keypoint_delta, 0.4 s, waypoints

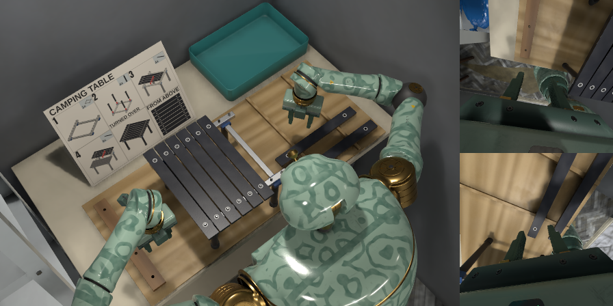R 173 1397 920, -1 100 -2, 96 0 -29, 46. L -221 1299 502, 0 100 1, 80 -1 61, 50. Base. Camera 1557, -3 86 50, 100 3 0

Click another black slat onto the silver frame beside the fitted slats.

R599566558517501531484501475 L500500500 B500500500
